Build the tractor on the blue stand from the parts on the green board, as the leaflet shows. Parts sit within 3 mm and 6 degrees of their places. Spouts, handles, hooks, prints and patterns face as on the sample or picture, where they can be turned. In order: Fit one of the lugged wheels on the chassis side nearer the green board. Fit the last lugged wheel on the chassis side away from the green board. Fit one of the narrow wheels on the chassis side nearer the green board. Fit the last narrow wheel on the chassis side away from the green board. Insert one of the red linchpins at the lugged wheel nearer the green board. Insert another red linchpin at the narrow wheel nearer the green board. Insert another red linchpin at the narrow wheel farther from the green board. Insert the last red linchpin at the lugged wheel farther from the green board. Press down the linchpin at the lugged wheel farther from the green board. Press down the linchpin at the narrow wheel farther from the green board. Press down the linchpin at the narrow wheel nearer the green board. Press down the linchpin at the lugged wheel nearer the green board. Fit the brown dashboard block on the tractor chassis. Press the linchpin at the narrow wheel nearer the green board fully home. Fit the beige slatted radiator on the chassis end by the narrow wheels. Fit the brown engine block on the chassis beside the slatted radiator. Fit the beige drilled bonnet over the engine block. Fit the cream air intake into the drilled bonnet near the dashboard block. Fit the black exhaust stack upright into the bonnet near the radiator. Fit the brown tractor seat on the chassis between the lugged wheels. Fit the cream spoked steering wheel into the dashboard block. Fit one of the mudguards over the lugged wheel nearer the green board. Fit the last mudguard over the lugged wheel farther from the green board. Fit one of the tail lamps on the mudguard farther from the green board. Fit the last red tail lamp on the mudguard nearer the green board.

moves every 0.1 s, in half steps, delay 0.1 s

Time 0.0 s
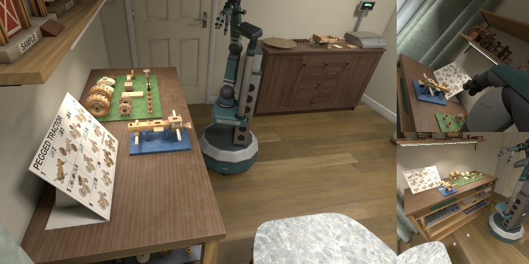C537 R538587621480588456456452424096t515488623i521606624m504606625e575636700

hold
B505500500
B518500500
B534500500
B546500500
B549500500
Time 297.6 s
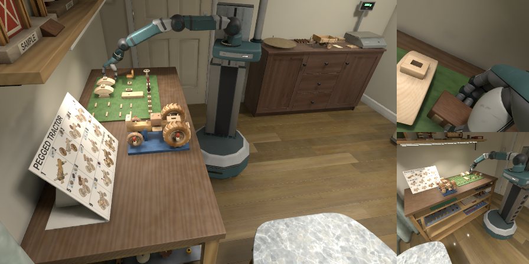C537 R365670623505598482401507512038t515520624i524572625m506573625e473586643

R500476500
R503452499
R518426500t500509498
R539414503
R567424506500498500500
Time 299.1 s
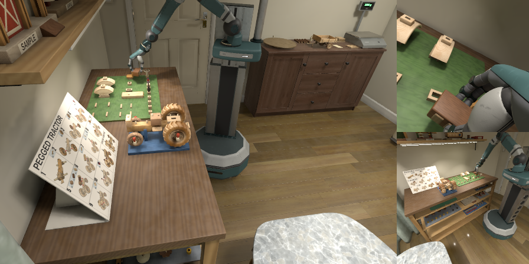C537 R408657626505598482401506509037t515520624i524572625m506573625e491537644

R500552500
R500542500
R500530500
R500516500502496501500
R500508500504494500500
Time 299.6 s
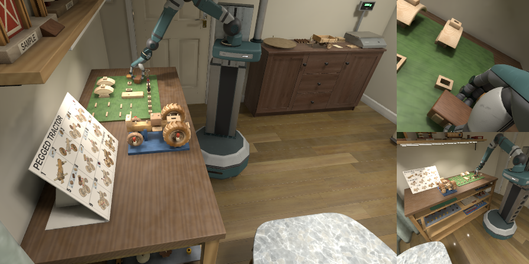C537 R409669626505598483401507509037t515520624i524572625m506573625e486545643

R500502500509488500500
R501500498512482499500
R500500496515476501500
R500500496515474501500
R500500496517474502500
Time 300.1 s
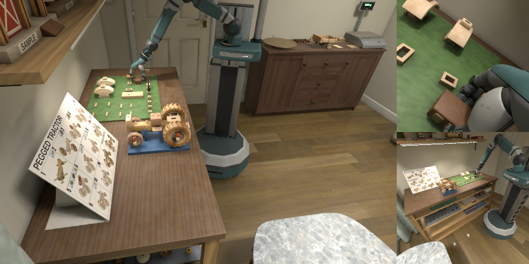C537 R409670626507599492400506496037t515520624i524572625m506573625e485545643

R502500496517474502500
R502500496517472502500
R501500498516472504500
R501502498516474504500
R502502496516474504500
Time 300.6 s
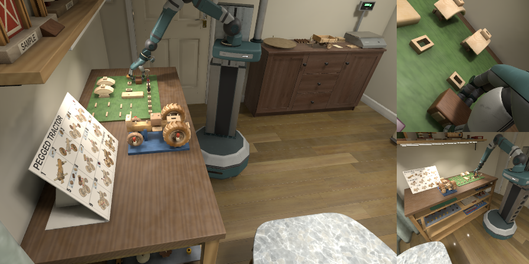C537 R409670626504600508404506473037t515520624i524572625m506573625e486545642

R502500496515474506500
R502500496516474508500
R504500497516474508500
R504502497516474508500
R503502499516474508500
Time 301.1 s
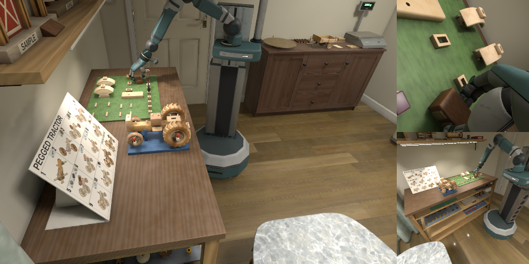C537 R409670625495597523413506452037t515520624i524572625m506573625e486545641

R503502499515474510500
R504500497515476510500
R504502497516476513500
R503502499515476515500
R504502500515478515500
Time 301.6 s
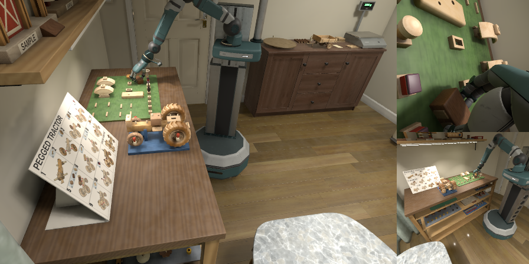C537 R409670625479592533425507434037t516520624i524572625m507572625e486545639

R504502500515478515500
R504502500516478517500
R504502500516480517500
R504502500515480519500
R503502499515482519500
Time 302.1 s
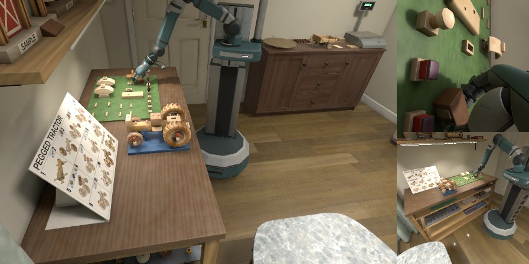C537 R409670625459582539438507422037t516520624i524572625m507572625e486545638

R503504499515484519500
R504504500512486515500
R504502502510490512500
R502500501503496506500
hold
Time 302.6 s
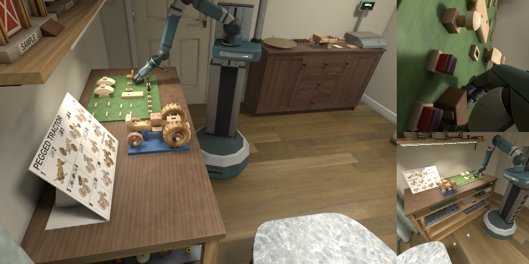C537 R409670625442570541448507415037t516520624i523572625m507572625e485547637

hold
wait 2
Rt500515497i500492499m499492498
Rt501523494i500488498m499489496
Rm499489496
R500498500t502524494m500489496
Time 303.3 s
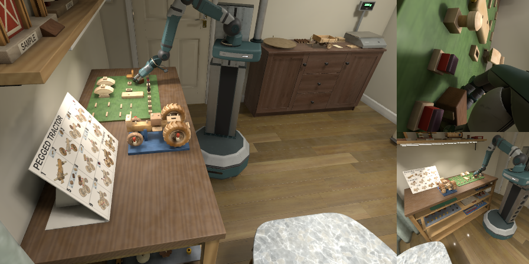C537 R409670625441569541449507415036t515521624i524571625m506571625e485547637

R500486500
R500472500i498488497
R500460500
R502460501
R500474500
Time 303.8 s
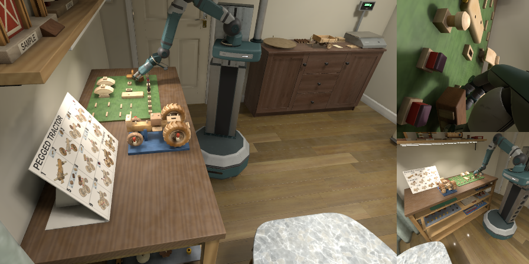C537 R409665625441569541449507415035t515522624i525571625m506571624e488543638

hold
hold
hold
hold
R505474496
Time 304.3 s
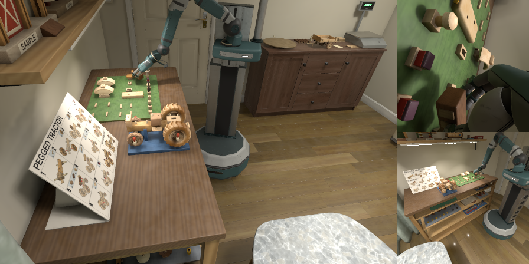C537 R409662625441569541449507415035t515521624i525571625m506571624e489541638

R511448488500496500500
R528430467499492502500
R544432446499488502500
R557446426499484502500
R564464416497482501500
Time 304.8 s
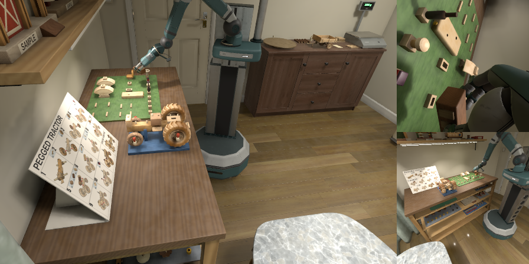C537 R416648617438569537454506411035t515521624i525571625m506571624e498531637

R569480412498480499500
R572488411498478499500
R572490411497478501500
R573492408497478501500
R572492407497476501500
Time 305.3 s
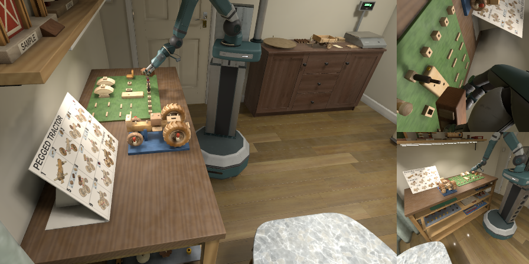C537 R434643594432569523472504404035t515521624i525571625m506571624e509524629

R573492408497476501500
R572490407497476501500
R572490409498476499500
R572492409498476499500
R573492408496478500500
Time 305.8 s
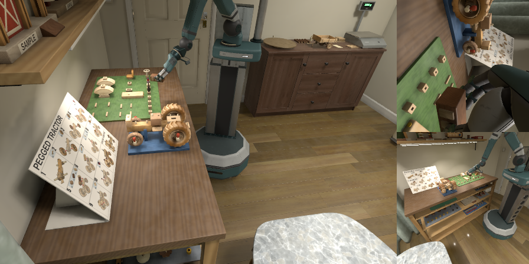C537 R452641570428569507493503400035t515521624i525571625m506571624e518522621

R571492408496478500500
R568492414498478499500
R555494430498482499500
R540494449498488499500
R524498472
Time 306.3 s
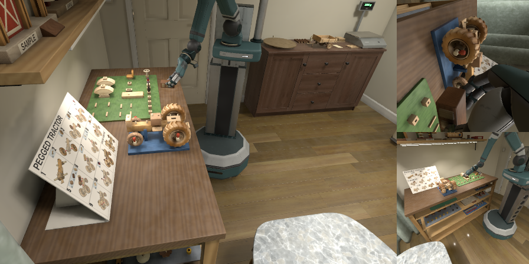C537 R468639549428569493510501401035t515522624i525571625m506571624e525522614

hold
Rt503523494i497487497m500490497
R500500500500500500500
hold
R500498500
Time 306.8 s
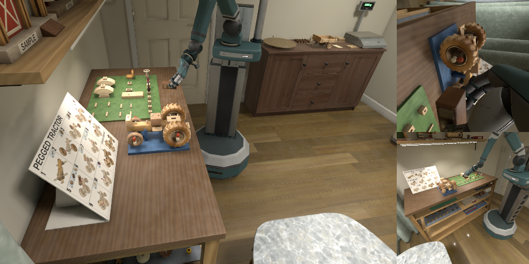C537 R470639546428569492512500401035t516521624i524571625m506571624e526522613

B500500495
B500500483
B500500466
R497500501 B500500449
B500500438
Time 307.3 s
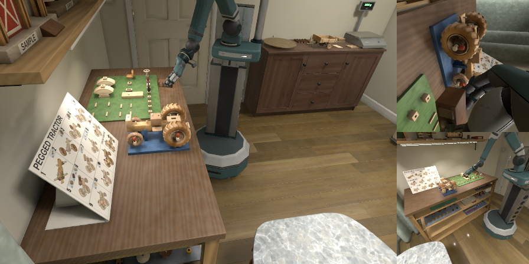C537 R462639553428569496506500400035t516521624i524571625m506571624e524522614

R499500502 B500500432
B500500433
B500500440
B500500451
B500500467
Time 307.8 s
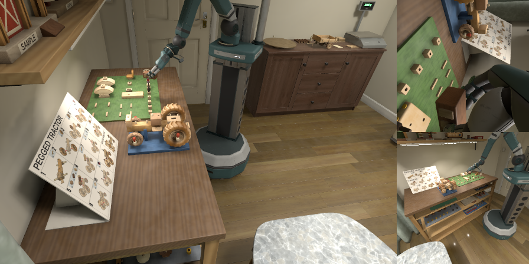C537 R439639576429569512484500401035t516521624i524571625m506571624e512522624

B500500485
R502500496
hold
R500500500
hold
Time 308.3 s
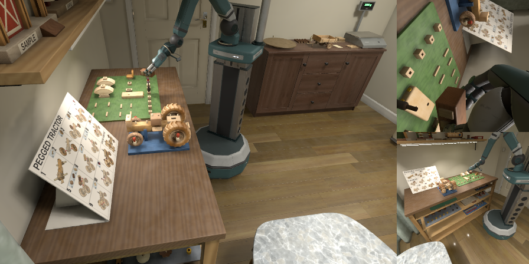C537 R434639583430569516478500402035t516521624i524571625m506571624e510522627

hold
hold
R502488479500496500500
R505478453500492500500
R508478425500486500500t501523494m500491498
R511486402500482500500
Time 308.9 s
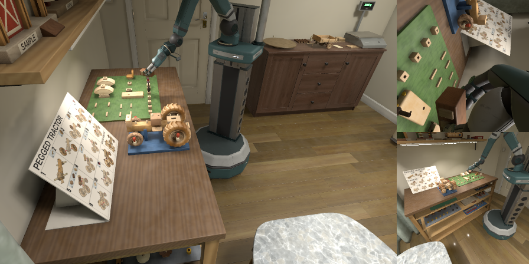C537 R434637579429569514481500402035t516521624i524571625m506571624e511521626

R511492388500482500500
R512498387500482500500
R515498386500482500500
R517500387500482500500
R515500386500484500500
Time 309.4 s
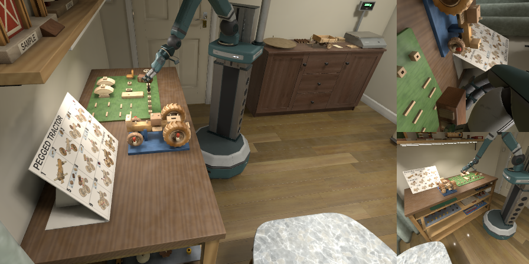C537 R437635551428569503497501400035t515522624i524571625m506571625e512526617

R515500386500484500500
R515498386500486500500
R516498384500486500500
R516500384500486500500
R515500386499488502500
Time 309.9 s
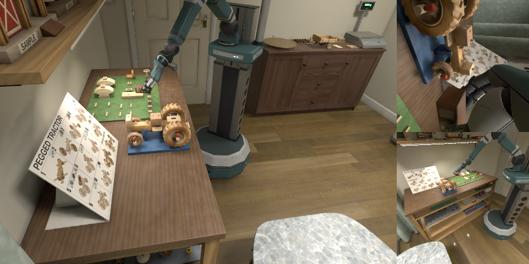C537 R440635521428570494510502401035t515522624i524571625m506571625e512535604

R515500386499488502500
R515500386500488500500
R515500386500488500500
R514498388499490502500
R513500398497492501500
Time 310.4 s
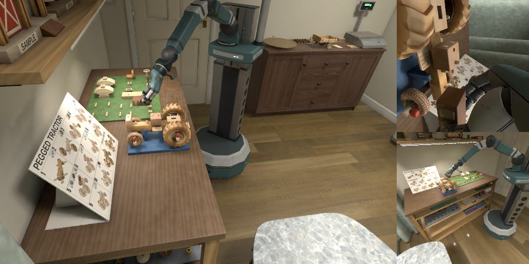C537 R443635491429570487521503402035t515522624i524571625m506571625e512552591

R511504415497492501500
R507514447
R505520478500498500500
R502514496
R500504500
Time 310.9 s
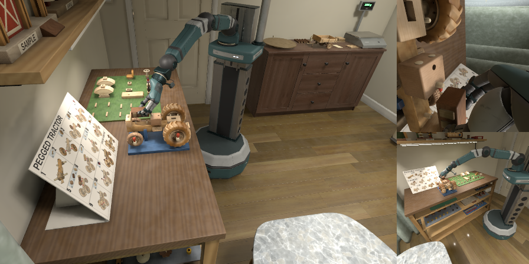C537 R445637474430570483526502403035t515522624i524571625m506571625e512571583

hold
hold
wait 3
R498500499
hold
hold
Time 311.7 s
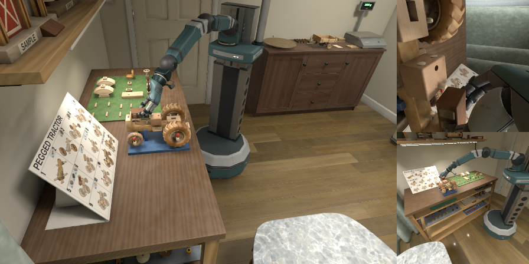C537 R445638473430569483526502403035t515522624i524571625m506571625e512572583

hold
R502504501496500503500
R501510503495500504500
R501520503495500504500
R501526503
